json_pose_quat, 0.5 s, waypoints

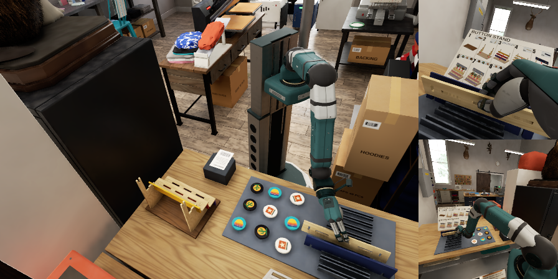R 679 -365 960, 69 -9 -72, 43 -75 51, 1, tips 15 40 123, 24 56 125, 6 55 124. Base. Camera 831 -872 1845, -67 31 -68, 52 85 -13
{"arm": {"position": [0.679, -0.365, 0.960], "rotation": [0.173, 0.873, 0.312, 0.332], "gripper": 0.001, "thumb": [0.015, 0.040, 0.123], "index": [0.024, 0.056, 0.125], "middle": [0.006, 0.055, 0.124]}, "base": [0.000, 0.000, 0.000]}

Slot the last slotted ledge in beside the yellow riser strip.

{"arm": {"position": [0.580, -0.407, 0.999], "rotation": [0.170, 0.909, 0.290, 0.244], "thumb": [0.016, 0.048, 0.120], "index": [0.022, 0.053, 0.123], "middle": [0.006, 0.052, 0.122]}}
